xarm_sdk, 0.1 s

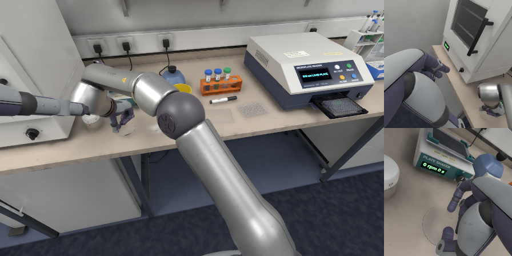R 619 33 36, 2 3 -100, 82 -57 0, 9, tips 17 29 113, 25 73 114, 6 37 98, -11 31 88. L 286 100 389, 67 -28 -68, -31 -95 9, 106, tips 17 12 136, 28 -115 137, 6 -116 138, -18 -116 134. Camera 45 -30 546, 65 -26 -72, -37 -93 0
right.set_servo_cartesian([619.2, 33.1, 35.6, -179.8, -1.8, 54.9])
right.set_gripper_position(74)
right.move_thumb(16.9, 29.0, 112.7)
right.move_index(25.1, 72.7, 113.9)
right.move_middle(5.5, 36.6, 98.5)
right.move_ring(-10.9, 31.0, 87.9)
left.set_servo_cartesian([286.4, 100.3, 389.4, 172.8, -46.5, -13.0])
left.set_gripper_position(850)
left.move_thumb(16.5, 12.1, 135.8)
left.move_index(28.4, -114.9, 137.3)
left.move_middle(5.5, -115.6, 137.8)
left.move_ring(-17.6, -116.0, 133.8)

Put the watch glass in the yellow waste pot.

right.set_servo_cartesian([619.1, 33.1, 36.3, -179.8, -1.9, 54.9])
right.set_gripper_position(95)
right.move_thumb(17.9, 27.0, 117.7)
right.move_index(25.1, 76.7, 120.9)
right.move_middle(5.5, 39.1, 103.0)
right.move_ring(-10.9, 30.5, 87.6)
